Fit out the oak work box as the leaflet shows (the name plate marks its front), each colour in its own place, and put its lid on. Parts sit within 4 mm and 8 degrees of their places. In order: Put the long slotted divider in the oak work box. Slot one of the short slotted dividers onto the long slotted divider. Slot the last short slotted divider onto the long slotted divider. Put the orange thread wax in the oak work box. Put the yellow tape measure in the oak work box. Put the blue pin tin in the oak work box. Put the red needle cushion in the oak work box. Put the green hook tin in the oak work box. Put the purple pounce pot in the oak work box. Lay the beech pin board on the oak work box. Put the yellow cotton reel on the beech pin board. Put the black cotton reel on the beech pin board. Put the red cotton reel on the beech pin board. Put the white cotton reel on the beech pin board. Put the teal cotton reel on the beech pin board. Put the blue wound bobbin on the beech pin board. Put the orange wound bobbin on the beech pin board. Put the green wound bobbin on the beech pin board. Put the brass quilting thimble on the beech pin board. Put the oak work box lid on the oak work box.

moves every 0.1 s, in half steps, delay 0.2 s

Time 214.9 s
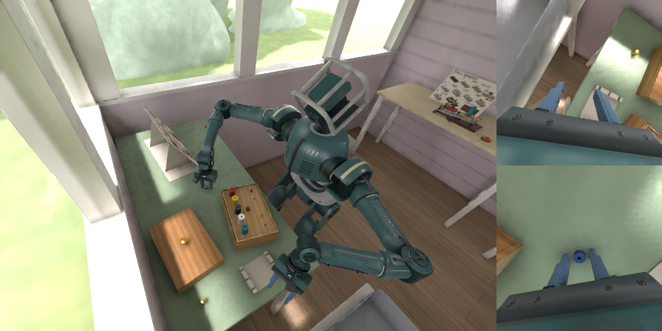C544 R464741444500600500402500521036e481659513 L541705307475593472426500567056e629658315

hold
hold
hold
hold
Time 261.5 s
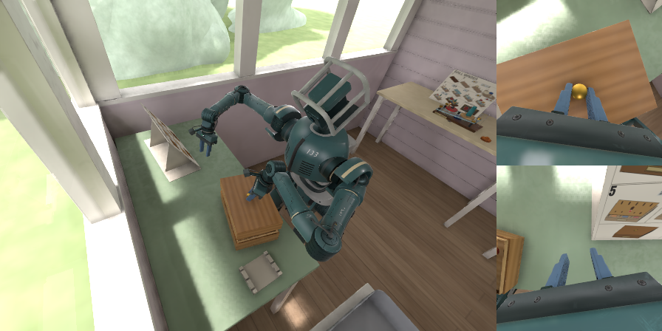C544 R459705474486598484426500567041e504655548 L518702402463592509526501596027e568657328

L502518501
L500516500
L500508500
hold
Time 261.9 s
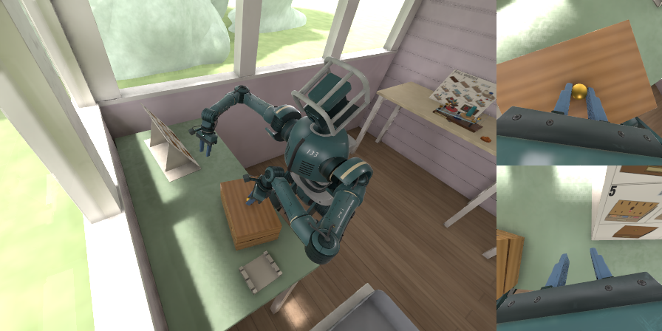C544 R459705474486598484426500567041e504655548 L518709402463592509526501597027e568661328

hold
L500502500498500499510
L500502500498500499507
hold
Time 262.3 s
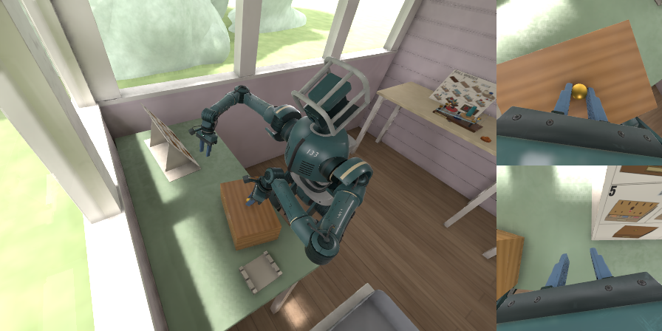C544 R459705474486598484426500567041e504655548 L518710402463592509526501596030e568662328

hold
L500496500
L500482500
L500466500502498501506
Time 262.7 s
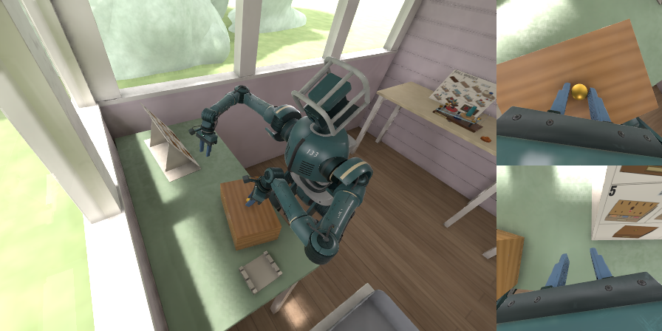C544 R459705474486598484426500567041e504655548 L518710402463593509526501596034e568661328

L501460494502494501500
L504460481500490500500
L506460457501480498500
L509462433501472498500
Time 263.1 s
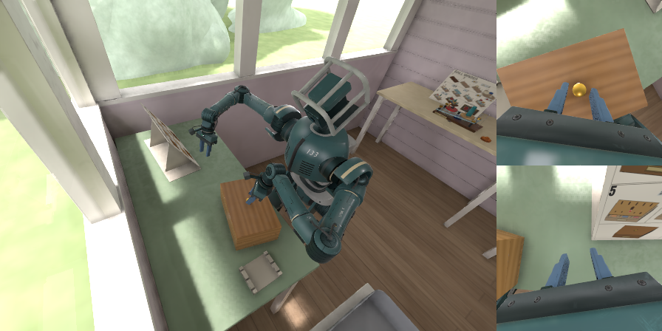C544 R459705474486598484426500567041e504655548 L518703401463592508523501597040e568658328

L512466417501468498500
L514466409500464500500
L515466404500464500500
L515468407500466500500
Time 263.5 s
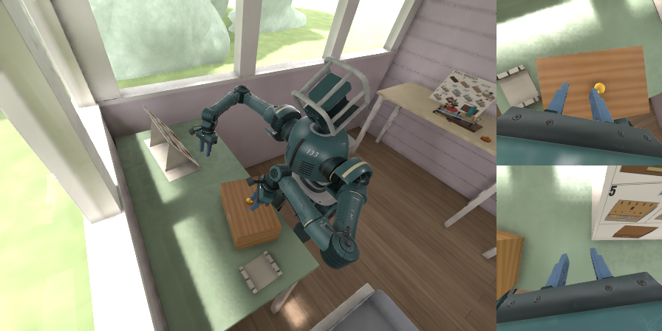C544 R459705474486598484426500567041e504655548 L521694383462593499498500600040e582654321

L513472415500470500500e559484483
L511478430499474497500
L509484449499480497500
L505490468500488500500
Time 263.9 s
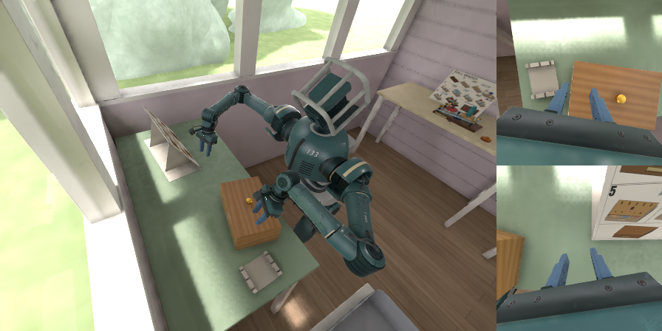C544 R459705474486598484426500567041e504655548 L523688366463593492477500597040e593652317

L502494485
L500498496
hold
hold
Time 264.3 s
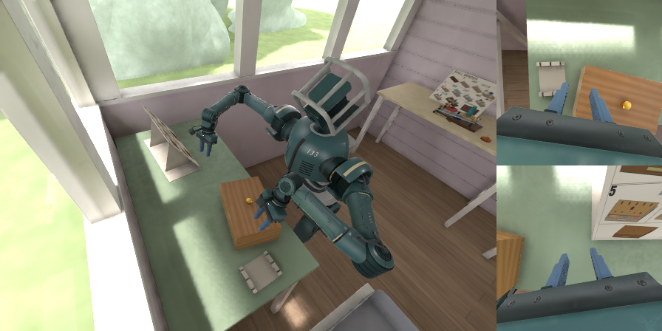C544 R459705474486598484426500567041e504655548 L525686360464593489470500595040e597651316

hold
hold
hold
hold
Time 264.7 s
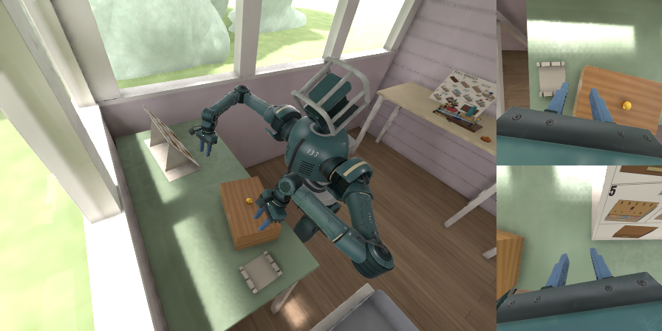C544 R459705474486598484426500567041e504655548 L524686360464593489470500595040e598651316

hold
hold
hold
hold
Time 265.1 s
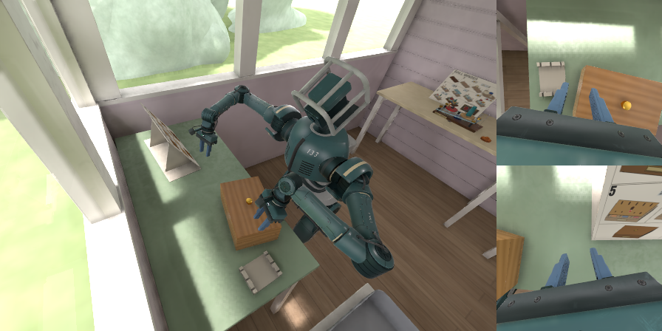C544 R459705474486598484426500567041e504655548 L524686360464593489470500595040e597651316

done
